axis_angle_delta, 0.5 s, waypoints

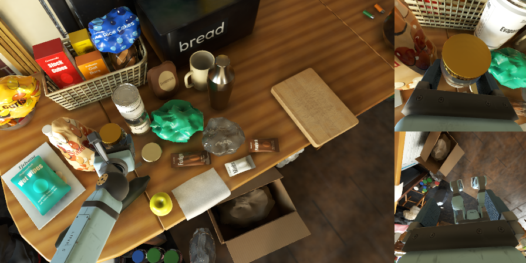R 510 40 268, 0 0 -100, 0 -100 0, 94. L 501 790 119, 76 41 -50, 47 -88 0, 71. Camera 285 469 861, 39 13 -91, 26 -97 -2

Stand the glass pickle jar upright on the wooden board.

right position: 0.0 -0.1 0.0
left position: -1.7 -0.9 2.5; rotation: -0.05 -0.82 0.57 0.4; gripper: 6.3
